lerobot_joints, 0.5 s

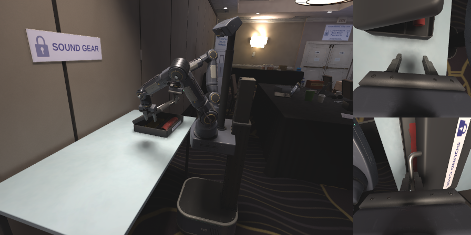R joints -26 10 2 117 -24 61 -45, 352 -123 236, 8 -1 -100, 99 -8 8, 10. L joints 24 27 29 103 -11 55 -86, 442 164 174, -4 -40 -91, -100 9 0, 56. Torso joints 503. Base. Camera -23 1272 615, 23 -91 -33, -97 -26 4
{"right_j1.pos": -25.7, "right_j2.pos": 9.7, "right_j3.pos": 1.7, "right_j4.pos": 117.3, "right_j5.pos": -24.1, "right_j6.pos": 60.8, "right_j7.pos": -45.4, "right_grip.pos": 10, "left_j1.pos": 24.3, "left_j2.pos": 27.4, "left_j3.pos": 29.1, "left_j4.pos": 102.8, "left_j5.pos": -11.2, "left_j6.pos": 55.4, "left_j7.pos": -86.1, "left_grip.pos": 51, "t1.pos": 502.8, "forward.pos": 0.0, "left.pos": 0.0, "turn_left.pos": 0.0}

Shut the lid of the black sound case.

{"right_j1.pos": -24.2, "right_j2.pos": 19.6, "right_j3.pos": -0.8, "right_j4.pos": 131.5, "right_j5.pos": -29.1, "right_j6.pos": 40.5, "right_j7.pos": -37.2, "right_grip.pos": 7, "left_j1.pos": 24.3, "left_j2.pos": 27.5, "left_j3.pos": 29.1, "left_j4.pos": 102.7, "left_j5.pos": -11.2, "left_j6.pos": 55.3, "left_j7.pos": -86.1, "left_grip.pos": 51, "t1.pos": 502.9, "forward.pos": 0.0, "left.pos": 0.1, "turn_left.pos": 0.0}
